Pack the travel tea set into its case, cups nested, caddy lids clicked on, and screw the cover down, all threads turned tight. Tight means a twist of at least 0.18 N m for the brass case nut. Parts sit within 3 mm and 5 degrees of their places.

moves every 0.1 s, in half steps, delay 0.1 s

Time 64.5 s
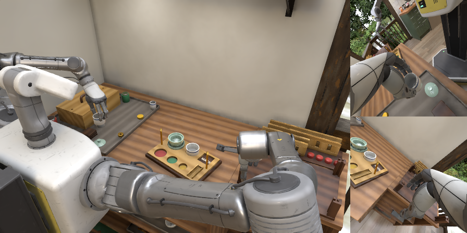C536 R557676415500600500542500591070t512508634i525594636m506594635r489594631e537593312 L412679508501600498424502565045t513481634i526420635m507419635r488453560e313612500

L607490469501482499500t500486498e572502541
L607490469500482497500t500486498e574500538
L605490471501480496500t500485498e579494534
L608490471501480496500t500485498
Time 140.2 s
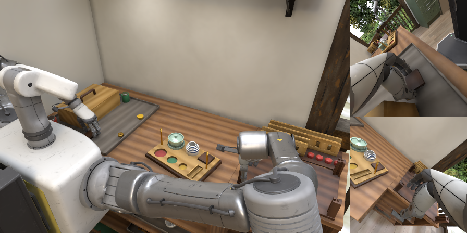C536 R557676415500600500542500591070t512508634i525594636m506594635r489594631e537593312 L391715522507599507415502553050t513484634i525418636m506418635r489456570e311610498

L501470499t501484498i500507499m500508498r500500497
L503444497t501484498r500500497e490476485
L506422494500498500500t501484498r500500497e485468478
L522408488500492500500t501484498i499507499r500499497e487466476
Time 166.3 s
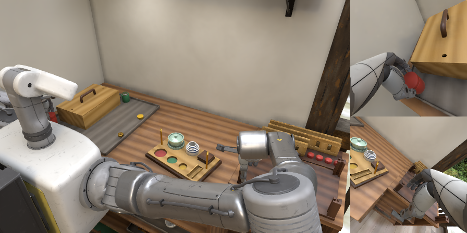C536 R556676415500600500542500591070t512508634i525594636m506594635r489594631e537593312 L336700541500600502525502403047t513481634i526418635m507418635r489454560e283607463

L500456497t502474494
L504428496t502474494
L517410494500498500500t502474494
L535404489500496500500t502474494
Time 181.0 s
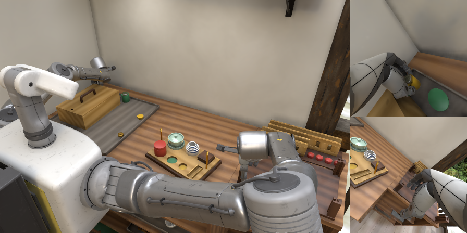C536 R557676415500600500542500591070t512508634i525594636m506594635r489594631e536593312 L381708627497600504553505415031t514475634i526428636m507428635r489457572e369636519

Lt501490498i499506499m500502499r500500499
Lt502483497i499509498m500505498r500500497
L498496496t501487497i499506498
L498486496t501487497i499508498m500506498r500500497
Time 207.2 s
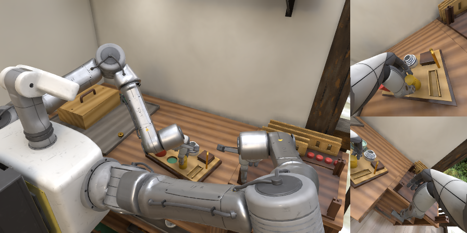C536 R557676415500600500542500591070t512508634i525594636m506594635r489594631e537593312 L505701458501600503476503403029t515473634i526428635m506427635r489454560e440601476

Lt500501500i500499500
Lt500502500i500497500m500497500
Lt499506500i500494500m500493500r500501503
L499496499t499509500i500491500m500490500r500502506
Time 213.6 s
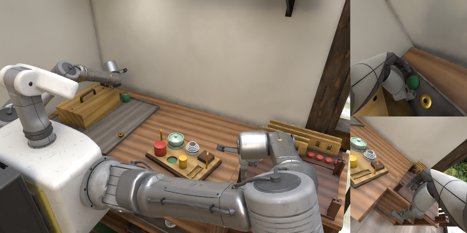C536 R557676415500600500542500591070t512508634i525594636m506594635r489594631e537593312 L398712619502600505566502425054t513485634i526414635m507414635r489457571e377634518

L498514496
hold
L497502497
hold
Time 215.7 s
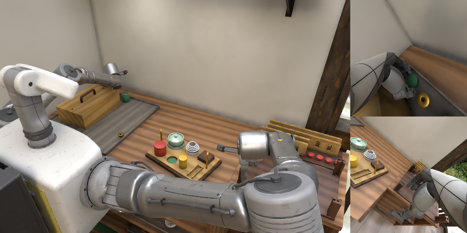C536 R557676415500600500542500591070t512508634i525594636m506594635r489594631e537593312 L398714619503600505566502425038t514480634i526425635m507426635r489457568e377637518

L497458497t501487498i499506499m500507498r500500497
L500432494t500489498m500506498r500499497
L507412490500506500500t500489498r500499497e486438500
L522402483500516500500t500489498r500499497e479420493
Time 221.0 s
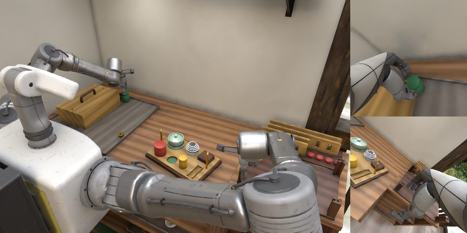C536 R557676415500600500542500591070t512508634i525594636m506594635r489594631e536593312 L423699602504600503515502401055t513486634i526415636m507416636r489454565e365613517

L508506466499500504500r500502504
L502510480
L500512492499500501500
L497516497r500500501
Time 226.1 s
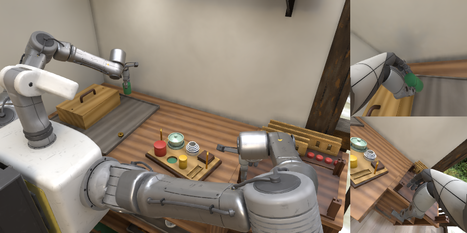C536 R557676415500600500542500591070t512508634i525594636m506594635r489594631e537593312 L431682588500600503511503401037t514476634i526424636m506423635r488453560e364601514

L550484401497508500500t502473493
L549484400499508499500t502473493e512472490
L549484400499508499500t502473492e520472488
L549484400499510501500t502473492e525474488
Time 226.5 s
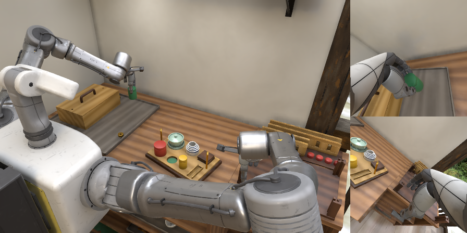C536 R557676415500600500542500591070t512508634i525594636m506594635r489594631e537593312 L441679568500600503506503400037t514477634i526424635m506423635r488453560e364594511

L549484400499510501500t502473492e529478489
L550484401497508500500t502473493e534478491
L550484401497508500500t502474493e538478489
L549486400497510500500t502474493e542480488
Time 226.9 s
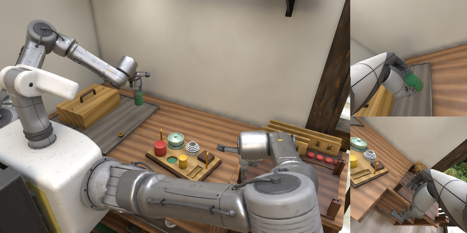C536 R557676415500600500542500591070t512508634i525594636m506594635r489594631e537593312 L452676548500600503500503400037t514476634i526424635m506423635r488453560e369589509

L547484401500510500500t502473492e545480485
L547484401500508500500t502473492e552480483
L549482400499508501500t501473493e555478480
L547484401497508500500t501473493e557480477
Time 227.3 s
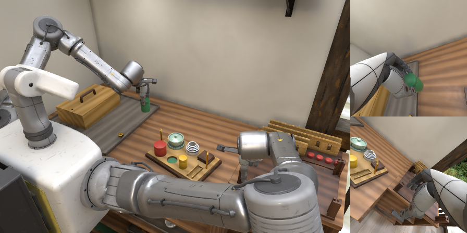C536 R557676415500600500542500591070t512508634i525594636m506594635r489594631e537593312 L463673527500600503493503400037t514476634i526424635m506423635r488453560e378584506

L549482403499508499500t501473493e559480476
L547484404499508499500t501473492e562482473
L547482404499508501500t501473492
L547484401499510501500t501473492
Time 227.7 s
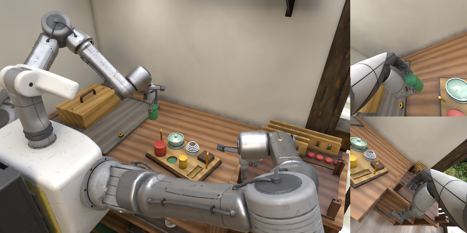C536 R557676415500600500542500591070t512508634i525594636m506594635r489594631e537593312 L473670507501600503488503401037t514476634i526424635m506423635r488453560e390579500

L547484401500510500500t501473493
L546492403499508499500t501473493e568490460
L547502404499508499500t501473493e573494456
L545520410500508500500t501473492
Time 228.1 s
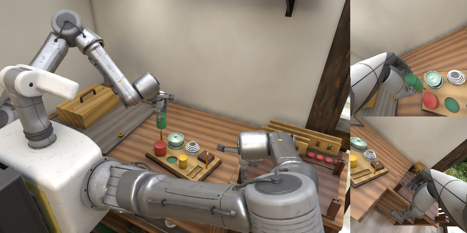C536 R557676415500600500542500591070t512508634i525594636m506594635r489594631e537593312 L484668486501600502481502402037t514476634i526424635m506423635r488453560e404576492

L539542418500508500500t501473492
L530564434t501473492
L522582454499504499500t501473493
L512588473t501473493e554560496
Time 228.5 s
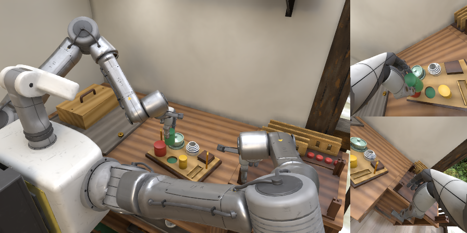C536 R557676415500600500542500591070t512508634i525594636m506594635r489594631e537593312 L492678470500600503477503403037t514476634i526424635m506423635r488453560e419580485

L504584487t501473493e541556500
L498566496t501473492
L496544499t501473492
L496524499t501473492
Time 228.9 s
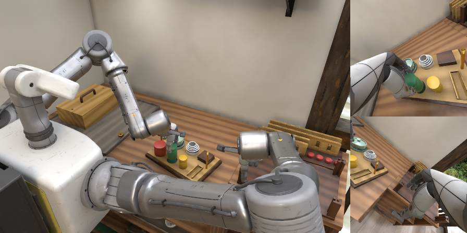C536 R557676415500600500542500591070t512508634i525594636m506594635r489594631e537593312 L493694468500600502476502403037t514476634i526424635m506423635r488453560e428592485

Lt501473493
Lt501473493
Lt501473493
Lt501473492
Lt501473492
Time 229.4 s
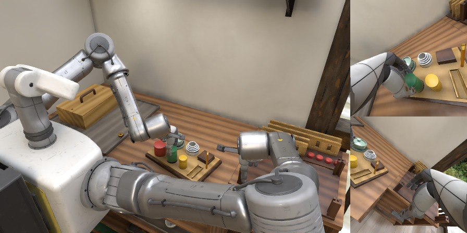C536 R557676415500600500542500591070t512508634i525594636m506594635r489594631e537593312 L493697468501600502476502403037t514476634i526424635m506423635r488453560e429594485

Lt501473492
L499496501t501473493m500511497
Lt501473493
L497498500t501473492i498515496
Lt501473492m500512496
Lt501473492
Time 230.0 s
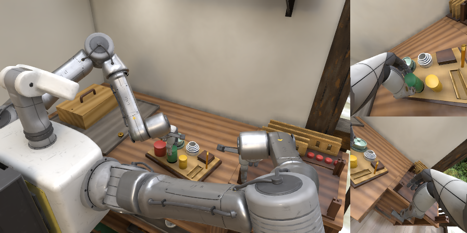C536 R557676415500600500542500591070t512508634i525594636m506594635r489594631e537593312 L493697468501600502476502403037t514476634i526424635m507423635r488453560e429594486

Lt501474492
L496500502t501474492
L496504502t501473492
L496506502t501473492
L497506500t501474493
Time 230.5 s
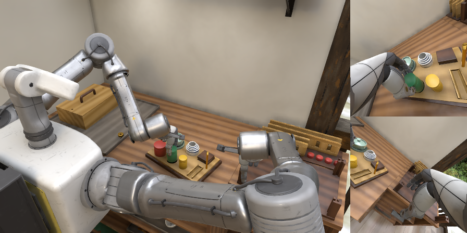C536 R557676415500600500542500591070t512508634i525594636m506594635r489594631e537593312 L493697468501600502476502403037t514476634i526424635m507423635r488453560e429595486

L497510500t501474493
L499512499t501474493
L497510497t501473493
L496508499t501473493
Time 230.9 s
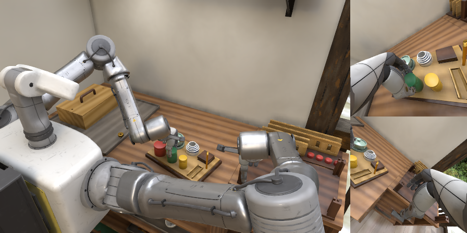C536 R557676415500600500542500591070t512508634i525594636m506594635r489594631e537593312 L493700468501600502476502403037t514476634i526424635m507423635r488453560e430597486

Lt501473492
Lt501473492
Lt501473492
Lt501473492
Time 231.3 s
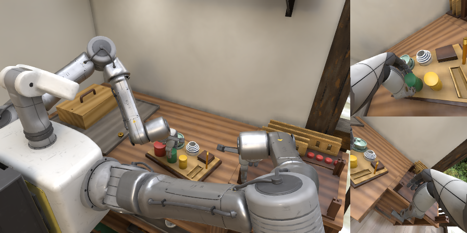C536 R557676415500600500542500591070t512508634i525594636m506594635r489594631e537593312 L493701468501600502476502403037t514476634i526424635m507423635r488453560e430598486

L499498499t500480495i498511497m500509497
Lt500493499i499504499m500503499
Lt500501500i500499500m500499500
L497498500500502500500
Li500499500m500499500
Lt500500499i500499500m500499500
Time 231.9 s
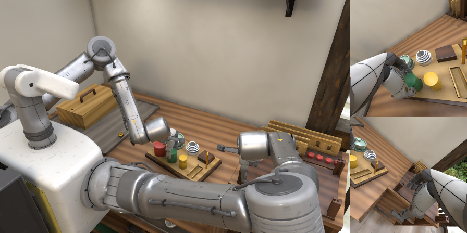C536 R557676415500600500542500591070t512508634i525594636m506594635r489594631e537593312 L493701468501600502475502403041t514479634i526422636m507422635r488453560e430598486

Lt500502500i500497500m500497500
Lt499506500i500493500m500493500r500501503
L497496500t499508500i500491500m500492500r501503507
L497486500t499505500i500494500r501503507
L499472499r500502507
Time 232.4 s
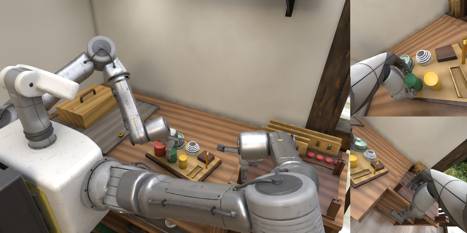C536 R557676415500600500542500591070t512508634i525594636m506594635r489594631e537593312 L493701468501600502475502403052t513484634i526415636m507415635r489455563e430597486

L497452497e488464492
L496436499r500500503e481454491
L497422500e474448492
L499420499e473450491
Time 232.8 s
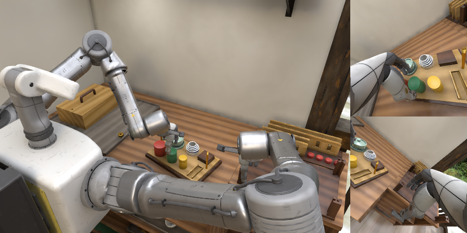C536 R557676415500600500542500591070t512508634i525594636m506594635r489594631e537593312 L493692468501600502475502403057t513486634i526413636m507413635r489457570e427591485

L497436500e479460491
L497458500
L499480499
hold
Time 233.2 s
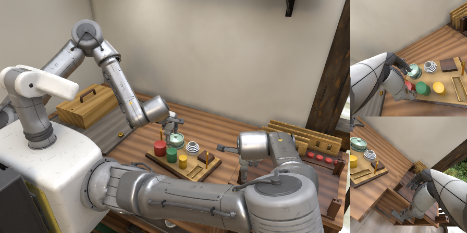C536 R557676415500600500542500591070t512508634i525594636m506594635r489594631e537593312 L493679468501600502475502403057t513486634i526413636m507413635r489456571e422582484

L497498500
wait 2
Lt500502501i500496501m500498501r500500501
Lt498510502i499488502m500492501r500502514
Lt497518501i499482501m500484501r498489542
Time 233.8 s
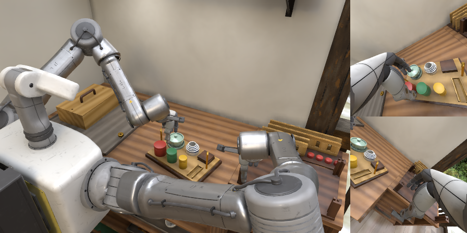C536 R557676415500600500542500591070t512508634i525594636m506594635r489594631e537593312 L493678468501600502475502403058t513486634i526412636m507412635r489456571e422581484

Lt497520498i499484499m500479499r497458557
Lt498514497i499488497m499483499r498432543
Lr500442517
Lr502474501
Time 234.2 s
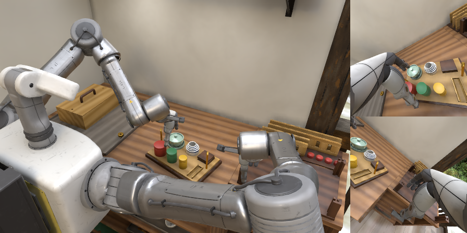C536 R557676415500600500542500591070t512508634i525594636m506594635r489594631e537593312 L493678468501600502475502403099t509507634i525393636m507391636r486419631e422581484

Lm500499500r502490498
Lt501495501i501497499m500501500r501500499
L494488500t501492501i501500499m500505500r501504499
L489478506500498500500t502490501i501503499m500508500r500509500
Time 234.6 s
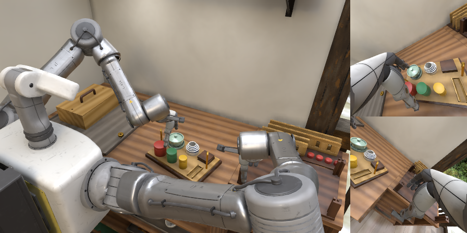C536 R557676415500600500542500591070t512508634i525594636m506594635r489594631e537593312 L493678468501600502475502403103t509509633i524393636m506388636r489389631e422581484

L469478526500492500500t502490500i500506499m500510500r500510500
L449486545500484500500t502490500m500511500r500510500
L431494564499478499500t502490500i500506499m500511500r500510500e447490532
L420496573501474499500t502489500i500507500m500511500r500511500e439490535
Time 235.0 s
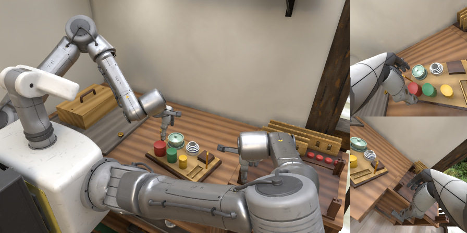C536 R557676415500600500542500591070t512508634i525594636m506594635r489594631e537593312 L488675473501600502481502402080t511496634i525399636m506399635r489401631e416579487

L417496576501474499500t502489500i500509500m500511500r500511500e434492534
L417496576500474500500t502490500i500510500m500511500r500511500e431496534
L417496576500472500500t501491500i500511500m500511500r500511500e430496530
L416496577500472500500t501491500i500511500m500511500r500511500e430498527
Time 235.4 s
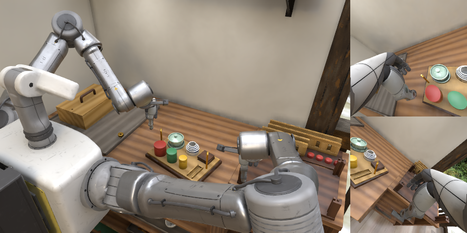C536 R557676415500600500542500591070t512508634i525594636m506594635r489594631e537593312 L471674489502600502499502400055t513483634i525410636m506413636r489415631e401577494

L415496574501474501500t501491500i500511500m500511500r500505500
L417494576503474500500t501493500i500511500m500505500r500505500
L417496576503472500500t500498500i500506500m500505500r500503500
L417496576500472500500m500501500r500503500
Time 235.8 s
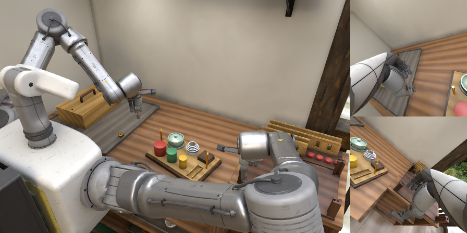C536 R557676415500600500542500591070t512508634i525594636m506594635r489594631e537593312 L454673505502600503519502402032t515473634i525424636m506426636r489425631e385577500

L417496576500472500500t500495499i500504499m500504499e430504510
L417496576501474499500t500499500i500502500m501501500e432504507
L417494576503474500500t500498500i500503500m500501500e434508506
L416496577501472501500t500490498i499506499m500503499e435512507
